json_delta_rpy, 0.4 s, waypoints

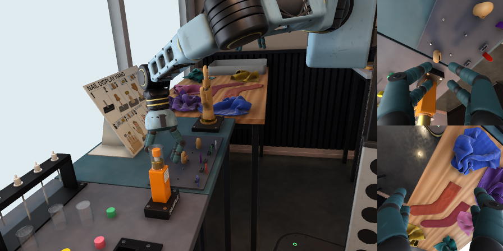R 462 -401 1118, 0 0 -100, 67 74 0, 112, tips 19 -66 131, 19 66 131, -19 66 131, -19 -66 131. L 395 445 925, -18 16 -97, -70 -72 1, 26, tips 19 21 131, 19 -21 131, -19 -21 131, -19 21 131. Base. Camera -27 976 1275, 51 -78 -36, -85 -52 -7

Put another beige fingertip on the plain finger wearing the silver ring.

{"right": {"position": {"x": 0.0, "y": -0.1, "z": -0.1}, "rotation": {"roll": 0.1, "pitch": 0.0, "yaw": 0.0}}, "left": {"position": {"x": -1.8, "y": 11.1, "z": -4.0}, "rotation": {"roll": 1.2, "pitch": 0.5, "yaw": 0.8}, "grip": 0.24, "thumb": {"thumb_x": 0.0, "thumb_y": 0.2, "thumb_z": 0.1}, "index": {"index_x": 0.0, "index_y": -0.2, "index_z": 0.1}, "middle": {"middle_x": 0.0, "middle_y": -0.3, "middle_z": 0.1}, "ring": {"ring_x": 0.0, "ring_y": -0.4, "ring_z": 0.1}}}
